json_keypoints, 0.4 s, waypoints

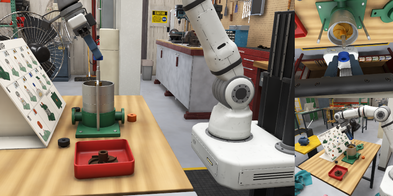R 535 8 236, -50 -1 -87, 3 -100 0, 28. Camera 516 869 319, -16 -96 -25, -99 15 3
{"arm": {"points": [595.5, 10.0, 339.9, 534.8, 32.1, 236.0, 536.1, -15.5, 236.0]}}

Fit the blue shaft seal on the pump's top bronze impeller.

{"arm": {"points": [595.1, 6.5, 331.5, 535.4, 16.4, 227.4, 535.4, -3.7, 227.4]}}
